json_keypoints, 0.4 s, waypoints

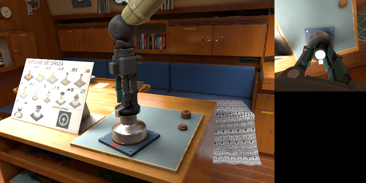R 839 -79 171, 0 0 -100, -85 52 0, 37. Base. Camera 446 522 435, 48 -82 -32, -87 -49 -5
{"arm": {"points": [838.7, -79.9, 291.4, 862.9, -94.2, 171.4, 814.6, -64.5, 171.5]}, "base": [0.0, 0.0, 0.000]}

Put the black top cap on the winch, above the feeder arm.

{"arm": {"points": [839.8, -79.4, 290.4, 869.0, -98.1, 170.3, 809.5, -61.4, 170.5]}, "base": [-0.1, 0.0, 0.000]}
